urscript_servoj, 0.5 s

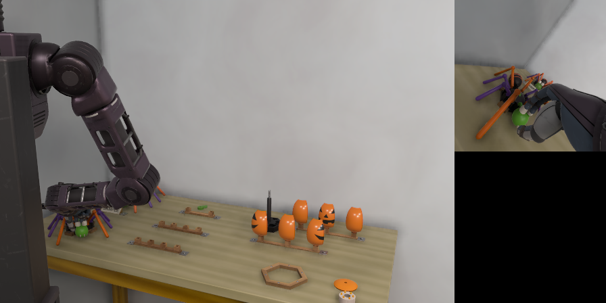R joints 18 24 -73 96 -33 -69 97, 419 -24 60, 32 6 -94, 94 -16 31, 29, tips 12 18 105, 20 60 106, 5 61 105, -9 34 55, -18 33 50. Torso joints 839. Base. Camera -887 -440 611, 97 -3 -24, -3 -100 0
servoj([0.3087, 0.4121, -1.2823, 1.6689, -0.5776, -1.2024, 1.6868])
rq_move(162)
set_thumb([0.012, 0.018, 0.105])
set_index([0.020, 0.060, 0.106])
set_middle([0.005, 0.061, 0.105])
set_ring([-0.009, 0.034, 0.055])
set_little([-0.018, 0.033, 0.050])
set_torso([0.839])
set_base([0.000, 0.000, 0.0000])

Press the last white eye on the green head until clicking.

servoj([0.2051, 0.4579, -1.1729, 1.8800, -0.5807, -1.2752, 1.5356])
rq_move(160)
set_index([0.020, 0.061, 0.106])
set_middle([0.005, 0.060, 0.105])
set_little([-0.018, 0.033, 0.049])
set_base([0.000, 0.000, -0.0001])
